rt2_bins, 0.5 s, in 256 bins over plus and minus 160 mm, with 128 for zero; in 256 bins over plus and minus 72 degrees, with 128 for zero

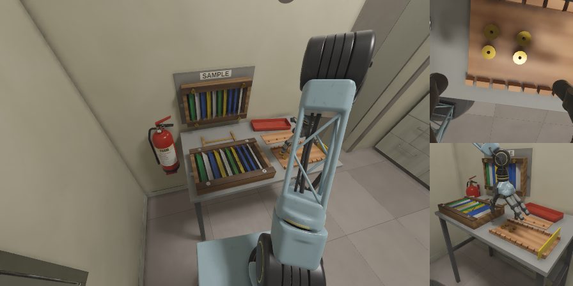R 601 -382 120, 0 0 -100, 20 -98 0, 134, tips 0 -80 177, 30 125 157, 0 77 179, -30 125 157. Base. Camera 21 191 796, 71 -10 -70, -15 -99 0

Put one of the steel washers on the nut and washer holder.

0 86 217 129 128 128 123 84 128 135 128 128 128 128 128 114 127 128 128 128 128 128 128
